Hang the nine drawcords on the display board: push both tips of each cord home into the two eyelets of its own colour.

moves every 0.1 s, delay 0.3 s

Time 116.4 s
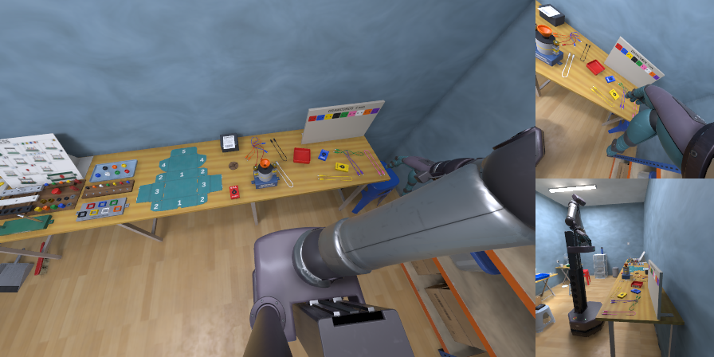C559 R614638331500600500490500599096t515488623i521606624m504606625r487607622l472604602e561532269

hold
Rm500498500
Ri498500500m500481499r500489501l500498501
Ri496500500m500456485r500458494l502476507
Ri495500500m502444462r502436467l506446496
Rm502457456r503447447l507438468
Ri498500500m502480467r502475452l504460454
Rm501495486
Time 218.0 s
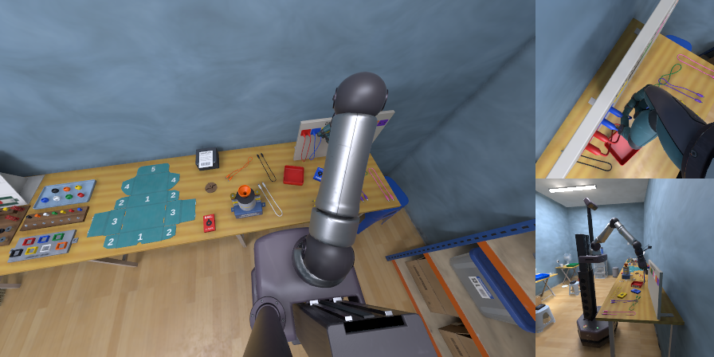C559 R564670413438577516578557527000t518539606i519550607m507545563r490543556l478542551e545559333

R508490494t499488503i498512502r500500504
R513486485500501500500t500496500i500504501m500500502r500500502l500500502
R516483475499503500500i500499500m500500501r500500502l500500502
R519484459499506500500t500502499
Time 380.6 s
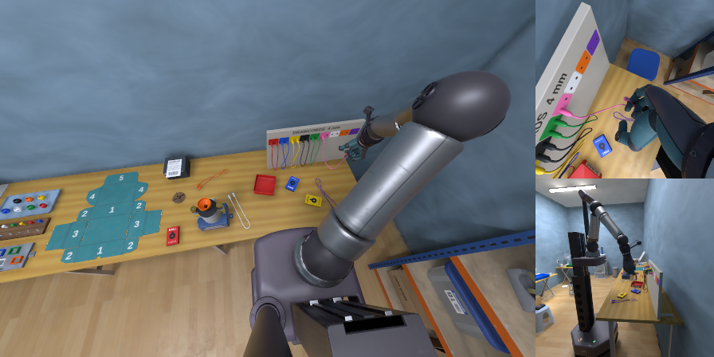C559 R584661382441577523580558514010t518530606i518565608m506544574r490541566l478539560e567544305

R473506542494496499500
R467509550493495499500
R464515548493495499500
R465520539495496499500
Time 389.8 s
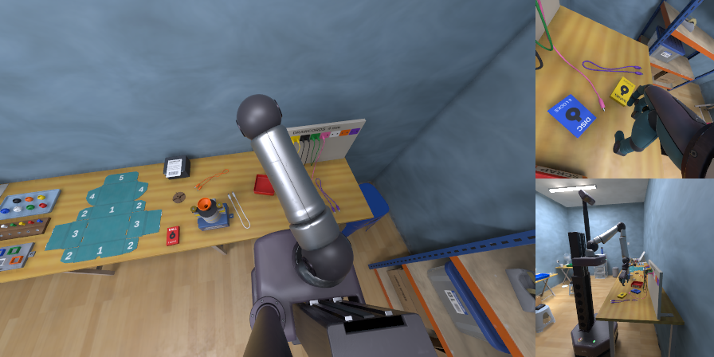C559 R536707351487598513596515478036t515512611i515581612m506543574r490540566l479539560e494569329

R514499497
R515487496
R509472497
R504459499e519461479
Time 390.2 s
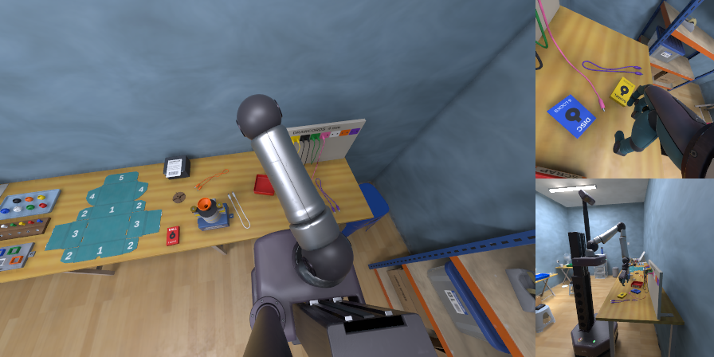C559 R538707351487598513596515478036t515512611i515581612m506543574r490540566l479539560e494569330

R502455499t501506495i502494495e522457474
R501458499t502512495i502488495e521461474
R501462499e519467475
R501466499t501510498i501489499e517471476
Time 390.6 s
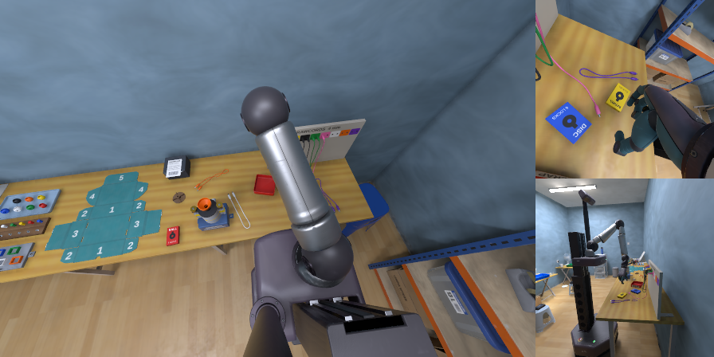C559 R540697351487598513596515478034t515513611i515580611m506543574r490540566l479539560e499559325

R501467499t501508500i501495500e516474477
R501468499i501495500e515476476
R501470499t499496499i500499499m500500499r500500499l500500499e514478477
R501478499t500498500i500498500m500500501r499500500l500500499e510485483
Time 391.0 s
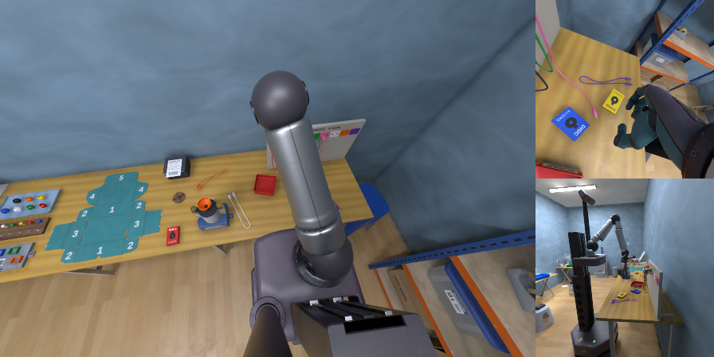C559 R540684351487598513596515478013t517527607i517566608m506543574r490540566l479539560e505549317

Rt500501500r499500500l500501500e506492490
Rt501502501m500500501r500500501l500500501
Rt500501500r501500500
Rt500501499i500497499m500500499r501500499l500500499
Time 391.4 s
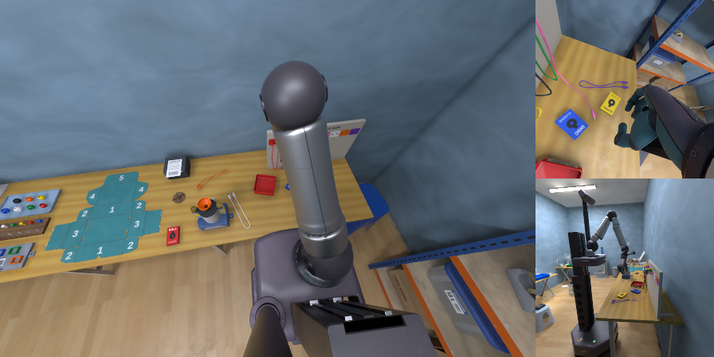C559 R540678351487598513596515478013t517526607i518565608m506543574r490540566l479539559e508543311

Ri500499500m500501500r500500499l500500499
R502496502500496501500t500502500i500501500
R505490506499488502500i500501500r500500501
R509482512497479506500l500500501
R512477515494471511500
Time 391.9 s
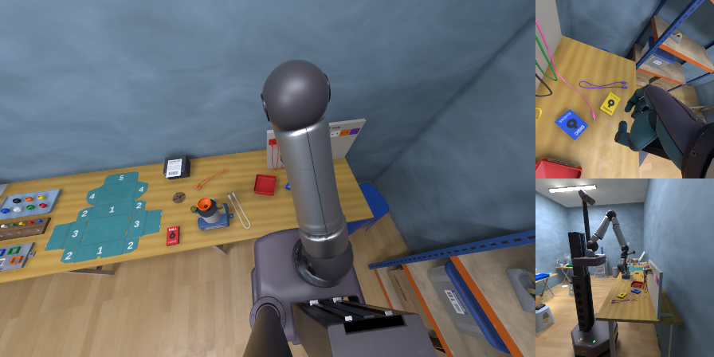C559 R540677351487598513597515479010t517529606i518564608m506544574r490540565l478539559e509543310

R514473518492465512500m500499500
R515472520493461510500
R514474519495458507500
R512478517498457505500
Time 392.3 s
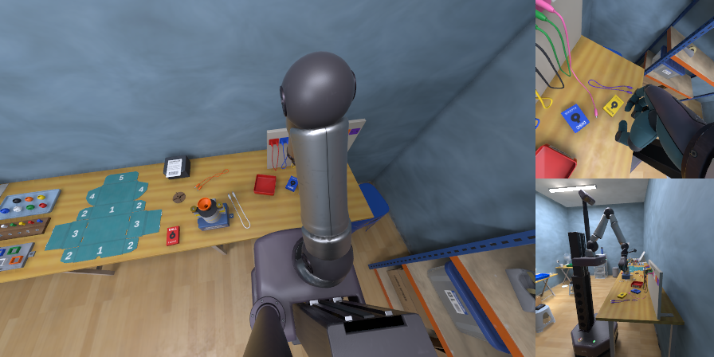C559 R542671355476597503597524504010t517530607i518565607m506544574r490540566l478539560e520538306

R510482514498457505500
R509485514499457506500
R509488513497457506500
R509490513497456506500
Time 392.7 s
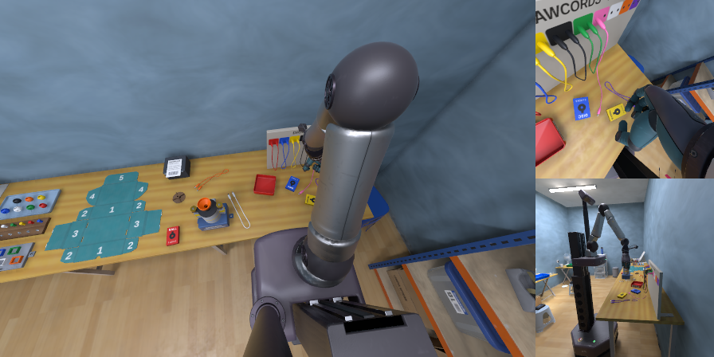C559 R546664360472595486584532544009t517530607i518564607m506543574r490540566l478539560e532534301

R509493513496456505500e547507502
R509497513495456505500e548511506
R509502513494457504500
R508507512494457504500
